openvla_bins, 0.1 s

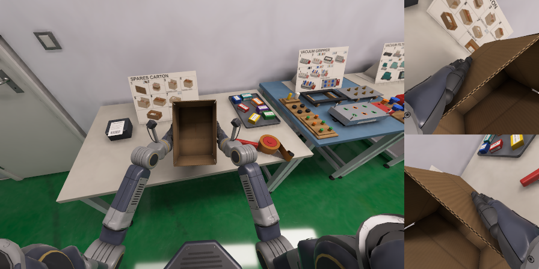R 4 -7 658, -89 -14 43, 45 -29 85, 31, tips 55 104 74, 27 144 96, 5 154 101, -18 145 97, -40 122 85. L -65 -5 659, 86 -18 48, 51 26 -82, 30, tips 56 -104 74, 27 -143 97, 5 -154 101, -17 -144 98, -40 -122 85. Base. Head -3 47. Camera 1425, 0 -68 -73

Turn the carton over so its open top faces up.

128 127 130 114 128 128 87 129 127 128 128 129 126 128 128 128 128 129 128 128 128 128 128 127 131 113 129 127 81 128 128 128 128 128 128 128 128 128 128 128 128 128 128 128 128 128 128 128 128
